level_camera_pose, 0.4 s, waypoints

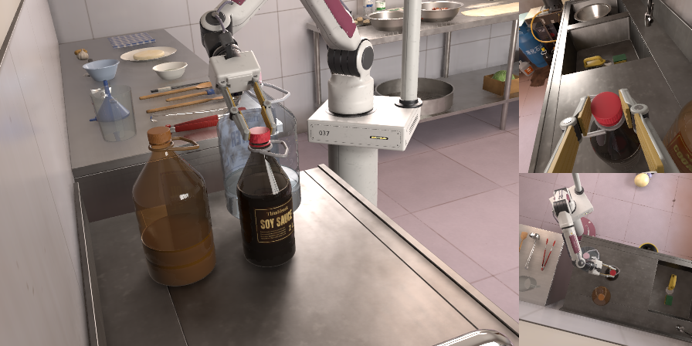R -36 374 979, 29 55 -78, -94 0 -35, 42. Camera 674, -4 44 90, 100 8 0
R491593495529555422406500465042

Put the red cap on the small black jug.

R491595495499556417400500501029
